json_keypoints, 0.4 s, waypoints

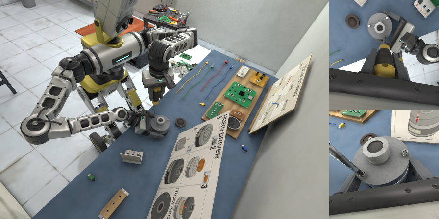R 440 -51 804, 57 66 -50, 76 -65 0, 92. L 401 -54 993, 0 -1 -100, -47 -88 1, 32. Base. Camera 749 -440 1538, -39 51 -77, 71 69 10
{"right": {"points": [371.7, -129.6, 864.1, 397.4, -14.2, 804.2, 482.4, -87.7, 804.5]}, "left": {"points": [400.7, -53.0, 1113.0, 388.8, -77.2, 993.2, 413.5, -31.1, 992.8]}, "base": [0.0, 0.0, 0.000]}

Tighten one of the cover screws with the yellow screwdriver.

{"right": {"points": [371.9, -129.6, 864.2, 399.0, -15.6, 804.3, 480.9, -86.3, 804.5]}, "left": {"points": [401.6, -52.7, 1114.0, 390.6, -68.9, 994.1, 411.1, -37.5, 993.9]}}
